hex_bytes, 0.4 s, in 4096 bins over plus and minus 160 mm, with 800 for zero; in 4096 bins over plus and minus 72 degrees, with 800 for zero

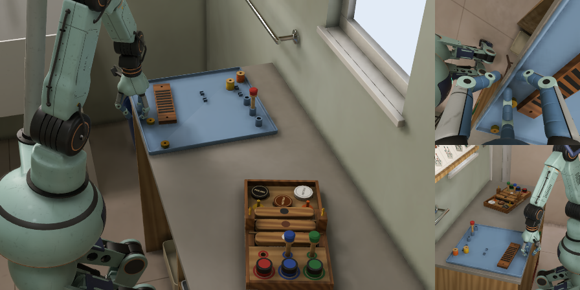R -254 1169 1667, 1 100 0, 96 -1 27, 30, tips 0 -23 147, 20 12 147, -20 12 147. Base. Camera 1189, 0 61 79, 100 0 0

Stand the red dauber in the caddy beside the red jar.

7FB7E07FF800800800CCE800800800800800800800800800800800800
